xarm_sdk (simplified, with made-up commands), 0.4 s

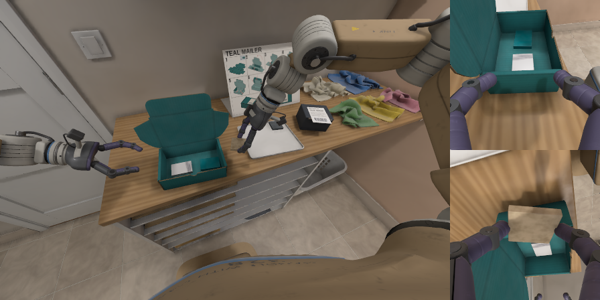R 430 -175 114, 13 35 -93, -94 33 0, 48, tips 0 -25 146, 0 40 146. L 445 162 117, -4 -91 -42, -100 4 0, 62, tips 0 40 146, 0 -39 147. Base. Camera 100 -22 481, 63 -18 -76, -28 -96 0
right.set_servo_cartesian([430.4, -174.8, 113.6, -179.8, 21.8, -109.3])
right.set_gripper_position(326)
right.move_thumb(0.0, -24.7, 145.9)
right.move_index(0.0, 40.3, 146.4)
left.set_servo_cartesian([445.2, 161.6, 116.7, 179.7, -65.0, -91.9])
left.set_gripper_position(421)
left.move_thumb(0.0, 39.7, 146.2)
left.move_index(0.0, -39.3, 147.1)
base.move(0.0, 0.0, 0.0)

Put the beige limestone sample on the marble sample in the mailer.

right.set_servo_cartesian([437.0, -65.4, 113.0, -180.0, 22.0, -98.4])
right.set_gripper_position(226)
right.move_thumb(0.0, -14.8, 143.2)
right.move_index(0.0, 24.7, 144.2)
left.set_servo_cartesian([445.3, 162.8, 116.4, 179.7, -65.1, -92.0])
left.set_gripper_position(419)
left.move_index(0.0, -38.9, 147.0)
